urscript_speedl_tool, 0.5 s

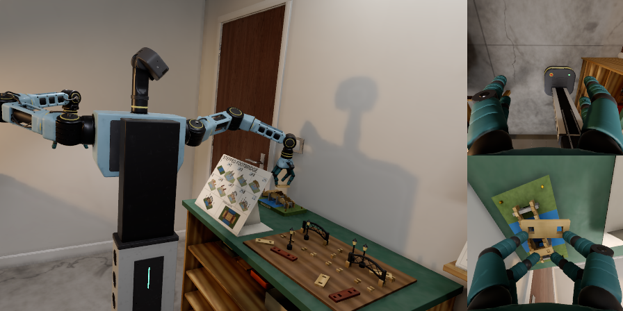R 287 408 1611, -5 99 16, -96 0 -28, 50, tips 19 -32 131, 19 34 131, -19 16 128, -19 -16 128. L -735 288 1463, 0 100 0, 86 0 51, 112, tips 19 66 131, 19 -66 131, -19 -66 131, -19 66 131. Base. Camera 567, 2 18 98, 100 -9 0

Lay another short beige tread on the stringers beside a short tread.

speedl(in_tool([-0.118, -0.036, 0.080, -0.08, -0.01, -0.42]), a=5) # right
rq_move(175) # right
set_thumb([0.000, 0.000, 0.000]) # right
set_index([0.000, 0.000, 0.000]) # right
set_middle([0.000, 0.000, 0.000]) # right
set_ring([0.000, 0.000, 0.000]) # right
speedl(in_tool([0.000, 0.000, 0.000, 0.00, 0.00, 0.00]), a=5) # left
rq_move(0) # left
set_thumb([0.000, 0.000, 0.000]) # left
set_index([0.000, 0.000, 0.000]) # left
set_middle([0.000, 0.000, 0.000]) # left
set_ring([0.000, 0.000, 0.000]) # left
set_base([0.000, 0.000, 0.000])
